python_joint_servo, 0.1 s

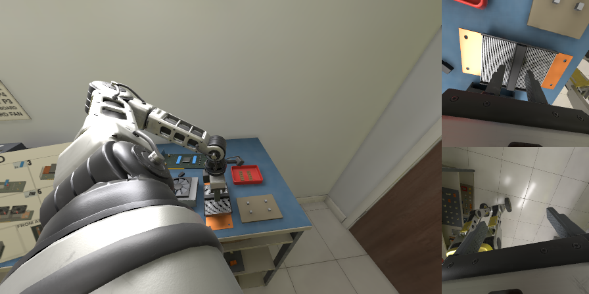R joints 50 88 -21 128 -72 114 -137, 280 -356 1143, 0 0 -100, 0 -100 0, 110. L joints 32 95 -63 128 -106 64 12, 263 378 898, -1 0 -100, -43 -90 1, 37. Torso joints 472. Base. Head 57 36. Camera 87 74 1362, 44 68 -58, 84 -54 0
right.servo_j([0.876, 1.535, -0.359, 2.230, -1.255, 1.987, -2.394])
right.gripper.move(0.110)
left.servo_j([0.561, 1.666, -1.094, 2.239, -1.846, 1.112, 0.211])
left.gripper.move(0.037)
torso.move(0.472)
base.move(0.000, 0.000, 0.000)
head.move(1.000, 0.620)

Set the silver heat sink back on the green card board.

right.servo_j([0.875, 1.537, -0.360, 2.230, -1.254, 1.985, -2.395])
left.servo_j([0.542, 1.645, -1.111, 2.226, -1.890, 1.091, 0.229])
head.move(0.997, 0.620)
